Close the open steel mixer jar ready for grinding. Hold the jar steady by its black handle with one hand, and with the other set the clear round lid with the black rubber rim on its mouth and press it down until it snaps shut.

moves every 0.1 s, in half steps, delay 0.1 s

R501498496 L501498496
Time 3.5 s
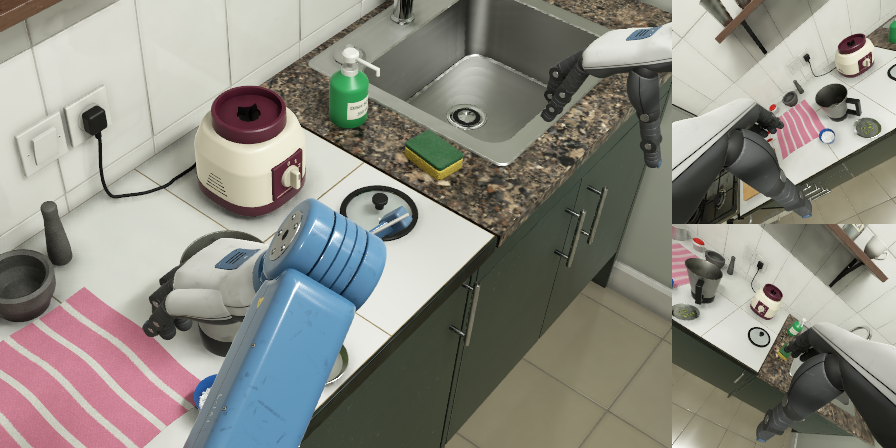C545 R600727526500600500424500565136t521485675i530648677m506649678r482650673l460647646e727703491 L477715418500600500576500435136t522516675i530351677m506351678r482350673l460353646e466693297

R496500499t500503501i500497501m500496500r500496500l500497501 L504502504500502503500t500497501i500503501m500504500r500504500l500503501
R489504503t500507501i500493501m500493500r500493500l500495503 L510508513499504504500t500493501i500507501m500507500r500507500l500505503
R480510508t500510501i500490501m500490500r500491500l500493504 L518518527497508508500t500490501i500510501m500510500r500510500l500506504
R470516512t500510500i500490500m500490500r500490500 L524526538494512514500t500490500i500510500m500510500r500510500l500506503
R459520515t500510500i500491500m500490500r500490500l501494503 L529534547493516521500t500490500i500509500m500510500r500510500l500505503
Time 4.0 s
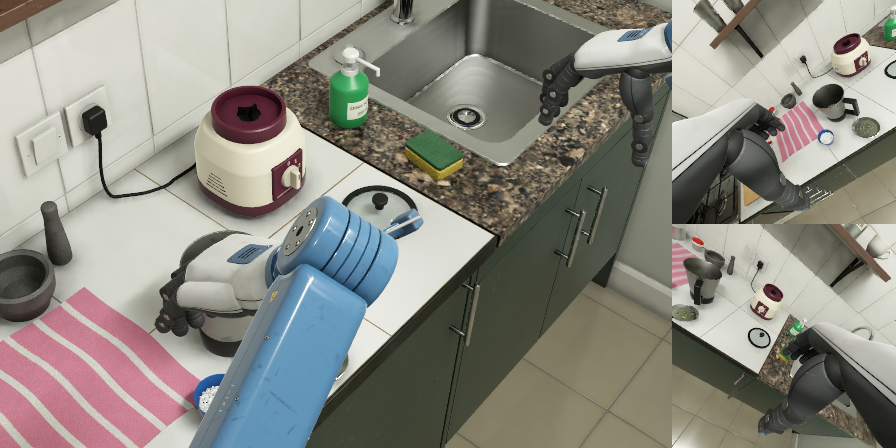C545 R597729528501600499424501565124t521494677i530638678m506640678r482641673l460640649e724707492 L479718422495600498574502432124t522506677i530361678m506360678r482360673l460360649e466694301

R450526521t500510500i500491500m500490500r500490500l501494503 L532536553493520524500t500490500i500509500m500510500r500510500l500504502
R442530524t500510500i500490500m500489500r500490500l500492503 L536538554493522527500t500490500i500510500m500511500r500510500l501505502
R433534526t500511500i500490500m500489500r500489500l500492503 L535538553491524528500t500490500i500510500m500511500r500511500l500506502e511498565
R429536528t500511500i500490500m500489500r500489500l500493502 L535538550491524528500t500489500i500510500m500511500r500511500l500506502e511494559
R430536529t500511500i500490500m500490500r500489500l500492501 L532536547491524528500t500489500i500510500m500510500r500510500l499505501e512500558
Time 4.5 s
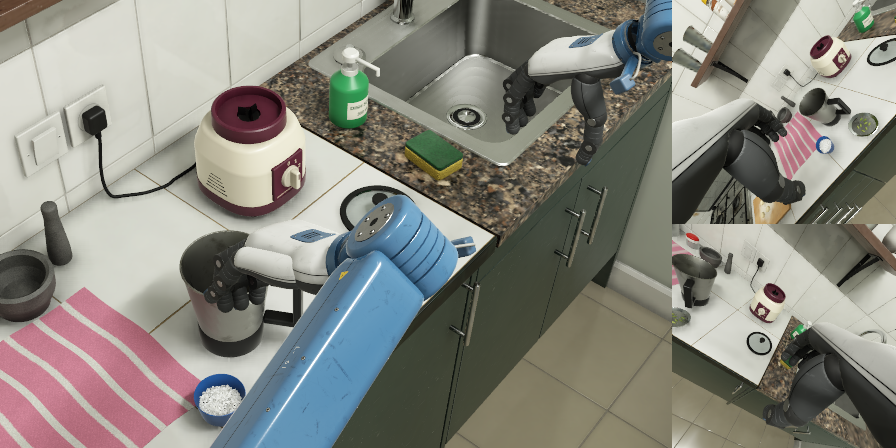C545 R582737535501600499424502565090t521510677i530622678m506622678r482623673l461629654e706721498 L486727436472596493558511419091t522490677i530378678m506378678r482377673l462372655e468694317

R430538529t500510500i500489500m500490500r500490500l500491501 L531536546493524527500t500490500i500511500m500510500r500510500l499505500e515506558
R430538529t500510500i500490500m500495500r500495500l500491500 L529534544493524527500t500490500i500510500m500505500r500505500l499506499
R430538529t500502500i500495500m500495500r500495500l500491500 L529534544491524528500t500498500i500505500m500505500r500505500
R432540531t500502500i500497500m500495500r500495500l500496500 L528536543491524528500t500498500i500503500m500505500r500505500l500506499
R432542531t500498500m500499500r500496500l500496500 L528536543493524527500t500502500m499500500
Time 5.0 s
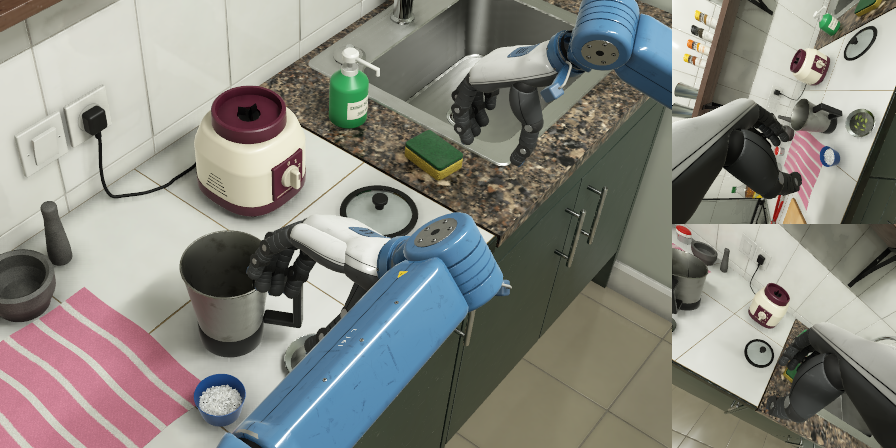C545 R565748544501600498424502565065t521523677i530608678m506610678r482611673l461614655e687731500 L493737449447585493536515408066t522478677i530391678m506390678r482389673l461384655e471694331

R433542529t500507499i500495499m500499499 L527536541493524527500t500494499i500505499m500500499l500505500e518502547
R433542529t500501500i500499500m500499500l500499500e458518497 L525538543491524528500t500499500i500501500m500501500l500501500e519500548
R433544529t500501500m500499500l500499500e434520495 L525538545491524528500t500499500m500501500l500502500e521502550
R438544531504500501500t500499500i500502500m500499500e428528490 L525538545493524527500t500493500i500503500m500502500l500501500
R435548528m500499500e428528487 L524540544491524525500t500499500i500499500m500501500
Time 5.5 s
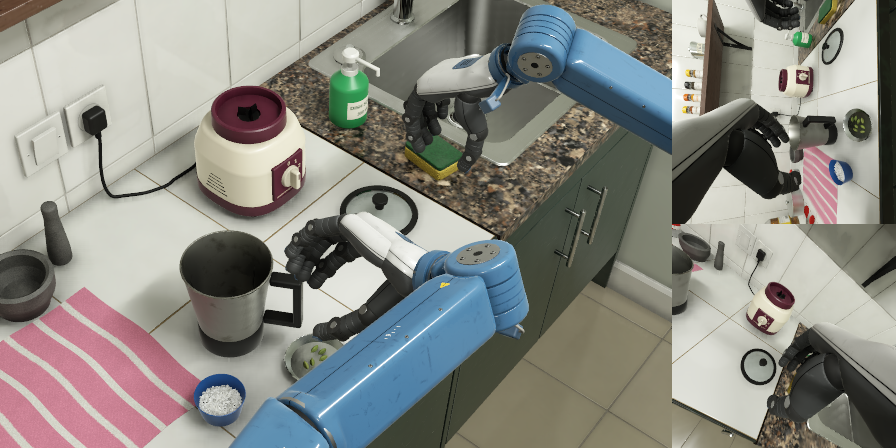C545 R547760553501600498424502565060t521525676i530606678m506608678r482608673l461611655e670736501 L498746462427568499513513402061t522475676i530394678m506392678r482392673l461389655e476694344

R438550528 L522544545491524525500
R439552526503500503500 L524546550491524528500
R446550525 L521552555493524527500
R452548522 L518556558491524525500e529518547
R459544518 L512554555493520521500e529518544
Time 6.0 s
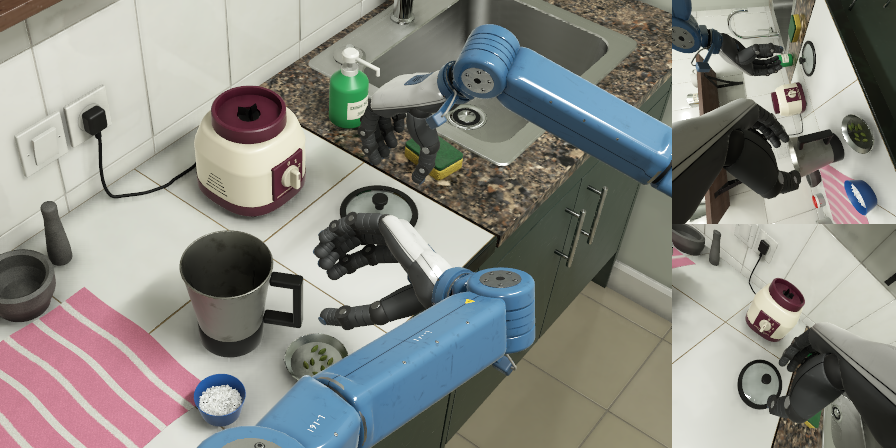C545 R531773561501600499424502565060t521525676i530607678m506607678r482608673l461611655e653741498 L503757477413548511490504401060t522474676i530393678m506392678r482392673l461389655e483696357

R469540514 L507550552497514514500e529522541
R479530510 L501540541e522528528
R486520506 L497530528500504500500
R493510501 L494516514
hold
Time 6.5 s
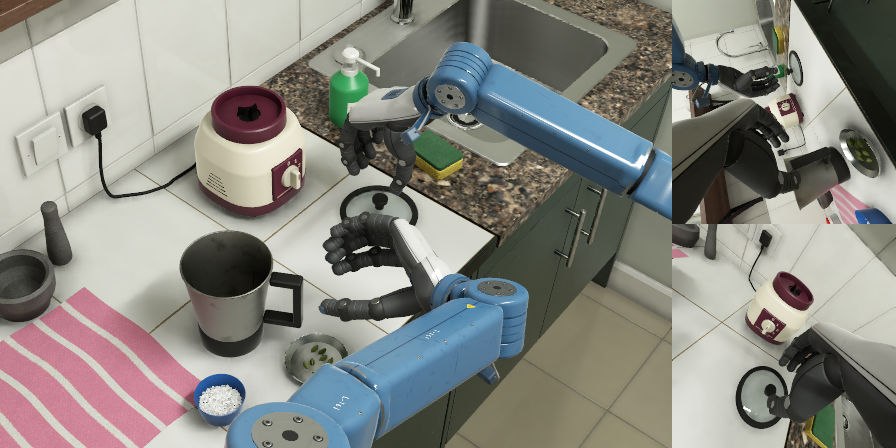C545 R524782564500600499424501565060t521525676i530607678m506607678r482608673l461611655e644743496 L504768489410540516482499402060t522474676i530393678m506392678r482392673l461389655e490701366

hold
hold
hold
R501498499
hold
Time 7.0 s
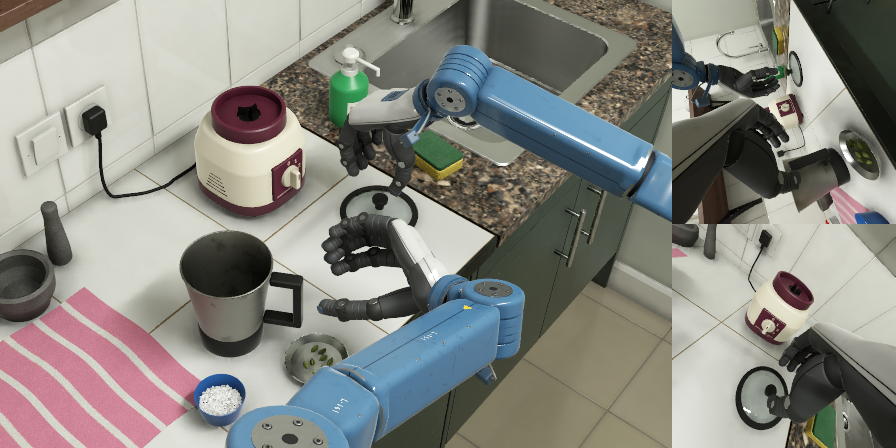C545 R524783564500600500424500565060t521525676i530607678m506607678r482608673l461611655e644743496 L504769489410541517482500402060t522474676i530393678m506392678r482392673l461389655e490702366

R503494497 L500496494
hold
hold
hold
R501500496 L499498499i500501500
R504512496t500503500i500497500m500497500r500496500l500496500 L487504498t500497500i500504500m500503500r500504500l500504500
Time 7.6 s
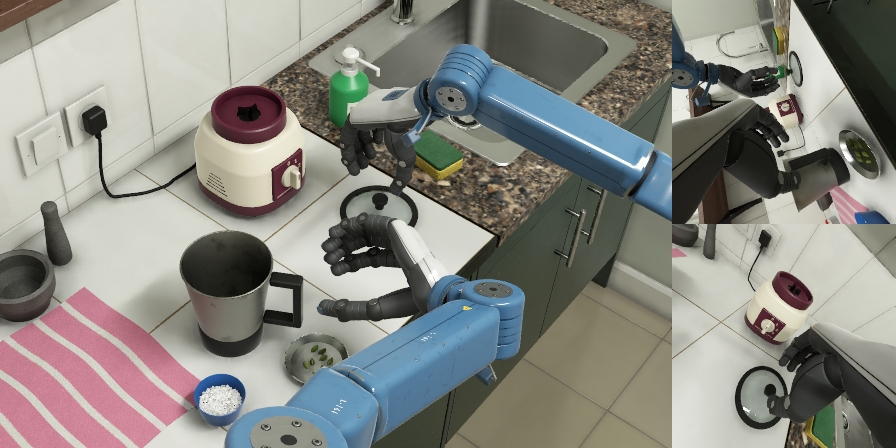C545 R525782564500600500424500565060t521525676i530607678m506607678r482608673l461611655e645743496 L504769489410541517482500402060t522474676i530393678m506392678r482392673l461389655e490702366

R507528496t500504500i500495500m500495500r500495500l500495500 L476510498t500496500i500505500m500505500r500505500l500505500
R507540496t500504500r500495500l500495500 L463516500t500496500i500506500r500505500l500505500
R507546496t500504500i500496500m500495500r500495500l500495500 L460518503t500496500i500506500m500504500r500505500l500505500
R506542494i500496500m500496500r500495500l500495500 L460516503t500497500i500506500m500504500r500505500l500505500
R504538496t500503500i500496500m500496500r500495500l500495500 L467512501t500496500i500506500m500504500r500505500l500505500e497508494
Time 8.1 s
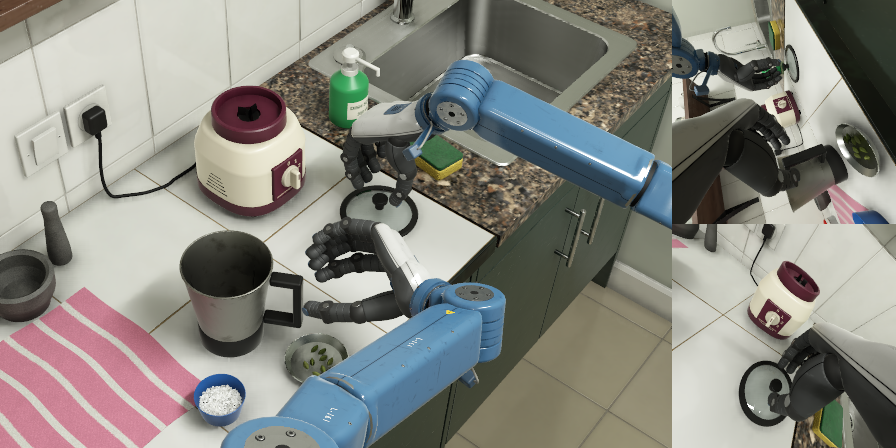C545 R526790564500600500424500565050t522530676i530602678m506601678r482602673l461604655e646746494 L497772490410541516482499402049t522470676i530400678m506398678r483398673l461396655e488704364

R501524496t500503500i500496500m500496500r500495500l500495500 L476506501t499496500i500506500m500504500r500505500l500505500e500502500
R503516497t500504500i500496500m500496500r500495500l500495500 L484504498t499496500i500506500m500504500r500505500l500505500
Rt500504500i500496500m500496500r500495500l500495500 L493500499t500496500i500506500m500504500r500505500l500505500
R501504496t500504500i500496500m500496500r500495500l500495500 Lt500496500i500506500m500504500r500505500l500505500
Rt500504500i500495500m500496500r500495500l500495500 Lt500496500i500506500m500504500r500505500l500505500
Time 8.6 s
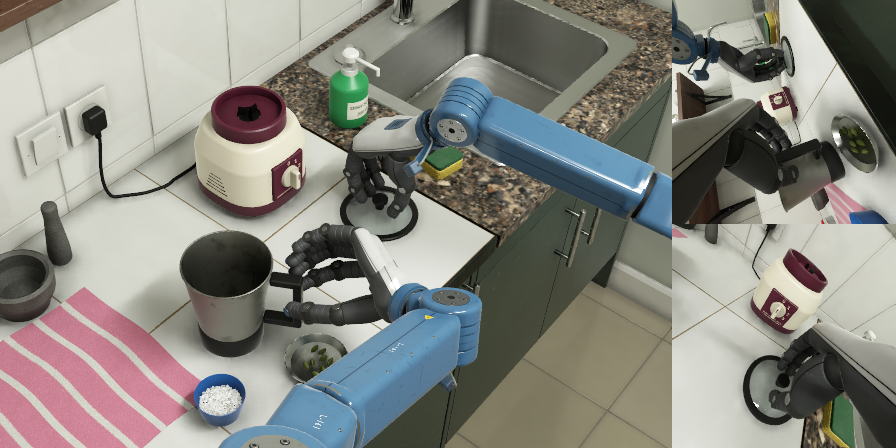C545 R526797564500600500424499565039t522535676i530596678m506595678r482593673l460596655e647749493 L491774490410541517482500402035t521464677i530410678m506405678r483407673l461404655e487704362

R501504496t500505500i500494500m500496500r500495500l501495500 Lt500496500i500501499m500504500r500505500l500505500
Rt500506500i500494500m500496500r500495500l501495500 Lt500495500m500504500r500505500l500505500
Rt500506500i500493499m500496500r500495500l500495500 Lt500495500m500504500r500505500l500505500
Rt500507499i500492499m500495500r500495500l500495500 L500498497t500495500m500504500r500505500l500505500
Rt500508499m500495500r500495500l500495500 Lt500495500i500498500m500504500r500505500l500505500
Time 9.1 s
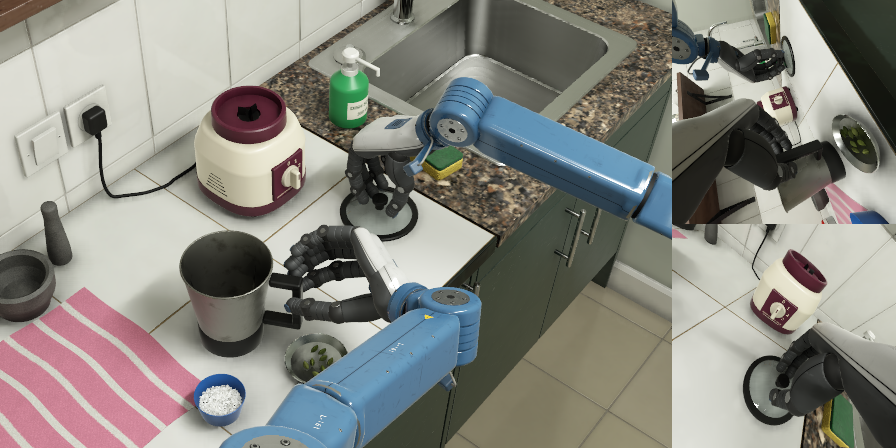C545 R526796564499600500424499565031t522537677i530591679m506588678r482585673l461588655e647749493 L491774491410541517482500402024t521457677i530413677m506411678r483415673l461412655e487704362

R500504497t500508499i500496500m500495500r500495500l500495500 Lt499500500i500498501m500504500r500505500l500505500
R500500497i500495500m500501500r500495500l500495500 Lt500499500m500499500r500499500l500501500
R500488497t500509499i501500500r500495500l500495500 Lt501495499i500502500m500500499l500497500
R499472496t500509499i500501499r500495500l500496500 Lt501490498i500504499m500501499
R497446491t500502499i500497499m500498499r500502500l500502500 Lt501490497i500505498m500503499
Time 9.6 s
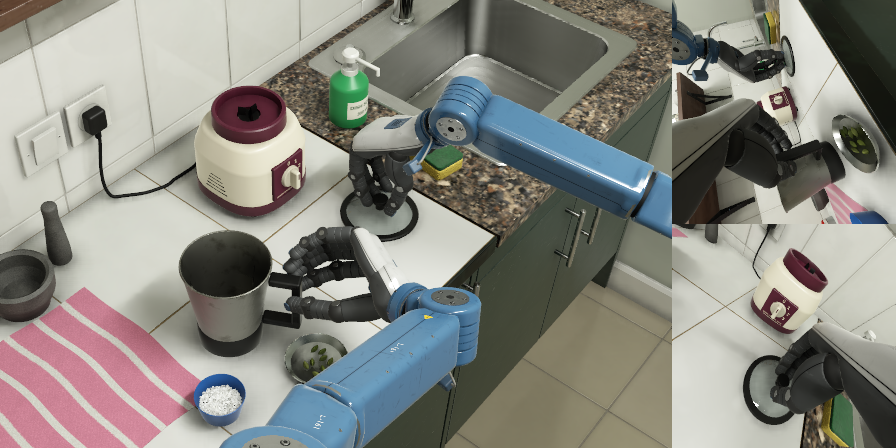C545 R526796564500600500424500565021t522543677i530584678m506586678r482577673l461579655e647749493 L491775491410541517482500402021t521455677i530411678m506413678r483418673l461416655e487704362

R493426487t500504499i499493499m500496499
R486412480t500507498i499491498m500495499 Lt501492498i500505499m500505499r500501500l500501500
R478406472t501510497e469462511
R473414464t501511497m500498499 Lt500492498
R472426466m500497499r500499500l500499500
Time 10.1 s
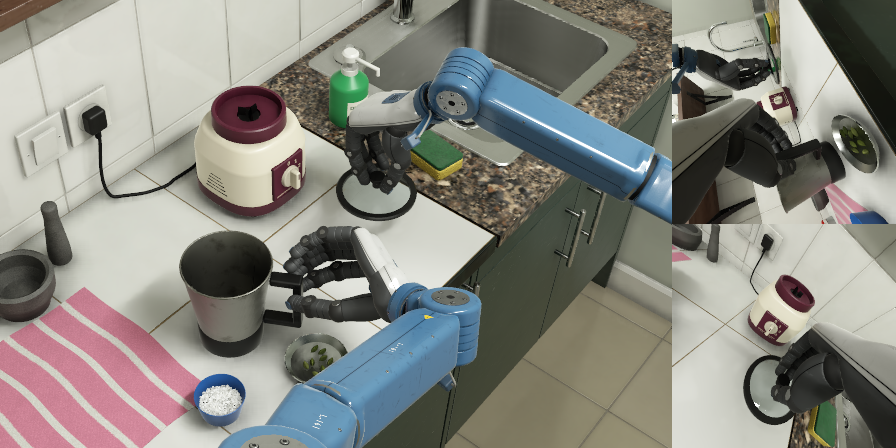C545 R523779560500600500424500565018t521544676i529583678m506584678r482579673l461581655e645743496 L491775491410541517481500402018t522452676i530413678m505413678r482418673l461415655e487704362

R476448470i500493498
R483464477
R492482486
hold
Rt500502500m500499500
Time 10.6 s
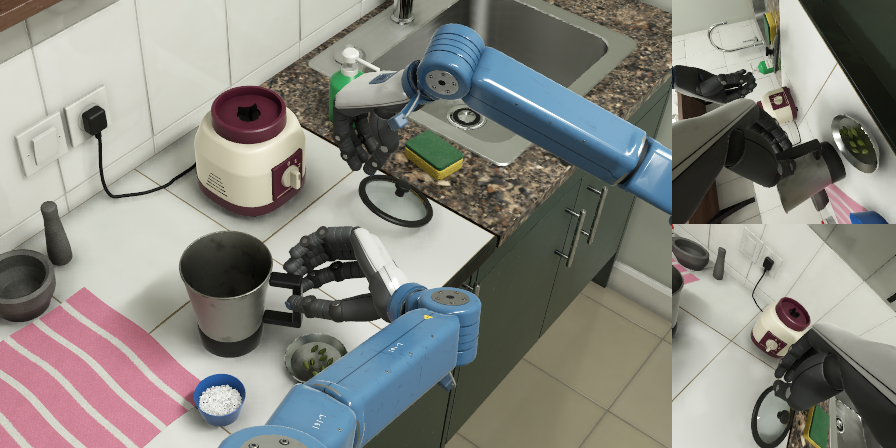C545 R518767554500600500424500565004t522554674i529576676m506582677r482578673l461580655e640739497 L491775491410541517481500402018t521452676i530413678m505414678r482418673l461415655e487704362

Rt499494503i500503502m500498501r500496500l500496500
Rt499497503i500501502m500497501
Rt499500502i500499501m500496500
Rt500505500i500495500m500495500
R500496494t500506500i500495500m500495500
